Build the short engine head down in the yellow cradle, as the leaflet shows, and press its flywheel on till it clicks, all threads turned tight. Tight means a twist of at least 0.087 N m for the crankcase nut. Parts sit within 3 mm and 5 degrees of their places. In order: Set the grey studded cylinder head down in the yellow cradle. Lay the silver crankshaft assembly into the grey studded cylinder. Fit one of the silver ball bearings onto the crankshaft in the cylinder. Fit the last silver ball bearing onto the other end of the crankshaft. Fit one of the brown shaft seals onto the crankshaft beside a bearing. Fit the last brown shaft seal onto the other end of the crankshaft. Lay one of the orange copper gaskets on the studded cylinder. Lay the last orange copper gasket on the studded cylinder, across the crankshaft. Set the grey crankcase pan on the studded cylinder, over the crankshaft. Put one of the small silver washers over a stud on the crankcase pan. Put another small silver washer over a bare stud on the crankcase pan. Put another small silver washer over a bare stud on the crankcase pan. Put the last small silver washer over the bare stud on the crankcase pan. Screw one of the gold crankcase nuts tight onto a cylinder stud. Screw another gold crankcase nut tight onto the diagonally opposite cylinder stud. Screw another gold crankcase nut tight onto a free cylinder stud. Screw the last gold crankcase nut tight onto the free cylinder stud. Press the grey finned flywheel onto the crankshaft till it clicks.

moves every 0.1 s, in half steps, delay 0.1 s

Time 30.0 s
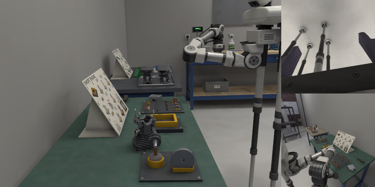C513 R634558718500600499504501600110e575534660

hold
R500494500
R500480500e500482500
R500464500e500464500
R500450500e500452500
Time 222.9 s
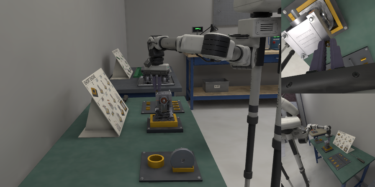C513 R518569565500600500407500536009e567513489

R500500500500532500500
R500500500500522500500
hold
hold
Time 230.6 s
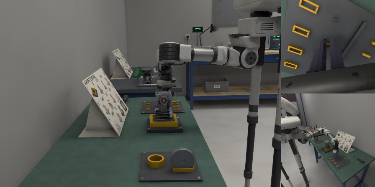C513 R535599627500600500422500437010e531521541

R495436405501408498500
R496438403500406500500
R497438406498406499500
R497438406498406499500
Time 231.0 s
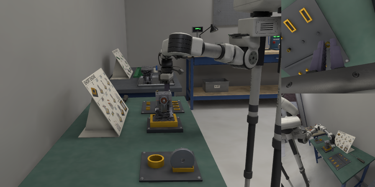C513 R535586608500600500475500403010e540511522

R495438405501406498500
R496440403500406500500e576476414
R496438403498408499500e575494418
R496440403498408499500e581486427
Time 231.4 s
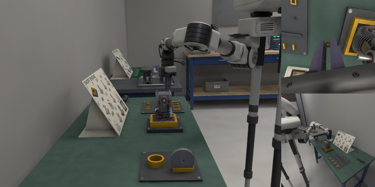C513 R534574589500600500540501408010e554503504

R495444405501406498500e581496432
R495452405500406500500e579500438
R495464405498406499500e581494446
R495474405498408499500
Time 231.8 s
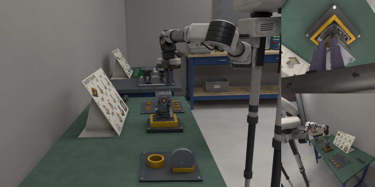C513 R533563569499600501588501452010e571502489

R497488413501414498500
R498500426500426500500
R498516453498454499500
R499524477498480499500
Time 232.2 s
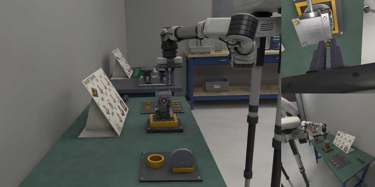C513 R533561553500600500600500507010e587498482

R499518494
hold
hold
R500502500499498502500
R500506500499492502500
